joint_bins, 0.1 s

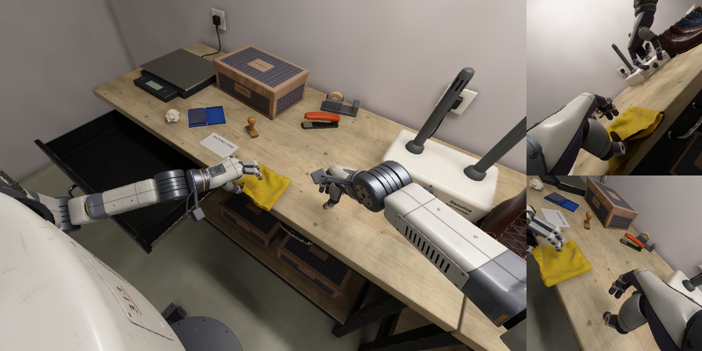R joints 99 47 -108 107 78 -41 37, 560 -110 995, -8 12 -99, 85 53 0, 33, tips 15 23 124, 24 71 125, 6 71 125, -10 40 66, -21 39 60. L joints 3 36 -30 128 -2 -37 34, 504 100 943, 58 -27 -77, -69 33 -64, 48, tips 15 -16 124, 24 -78 125, 7 -78 126, -10 -40 66, -22 -39 60. Torso joints 724. Base. Camera 166 -186 1510, 52 37 -77, 61 -79 3

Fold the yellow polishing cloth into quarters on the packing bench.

128 128 128 128 128 128 128 88 128 128 128 128 128 128 128 128 128 128 128 128 128 128 128 128 128 128 129 128 127 128 128 128 128 128 128 128 128 128 128 128 128 128 128 128 128 128 128 128 128 128
